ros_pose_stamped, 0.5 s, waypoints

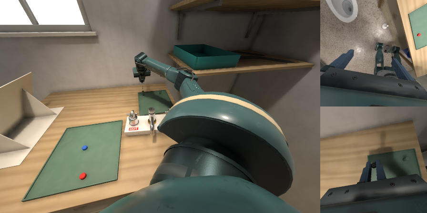R 559 -661 973, 39 -40 -83, -71 -71 0, 14. L 307 281 1162, 0 0 -100, 0 -100 0, 110. Base. Head -61 38. Camera 72 -75 1305, 39 -69 -61, -87 -49 0
right_pose: {position: {x: 0.5593, y: -0.6609, z: 0.9731}, orientation: {x: 0.884, y: -0.365, z: 0.270, w: 0.114}}
right_gripper: {position: 0.0144}
left_pose: {position: {x: 0.3072, y: 0.2810, z: 1.1625}, orientation: {x: 1.000, y: 0.000, z: 0.000, w: 0.000}}
left_gripper: {position: 0.1100}
base: {forward: 0.0000, left: 0.0000, turn_left: 0.000}
head: {pan: -1.056, tilt: 0.661}

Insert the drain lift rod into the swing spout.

right_pose: {position: {x: 0.4478, y: -0.5494, z: 1.0166}, orientation: {x: 0.950, y: -0.106, z: 0.290, w: 0.035}}
right_gripper: {position: 0.0000}
left_pose: {position: {x: 0.3070, y: 0.2810, z: 1.1626}, orientation: {x: 1.000, y: 0.000, z: 0.000, w: 0.000}}
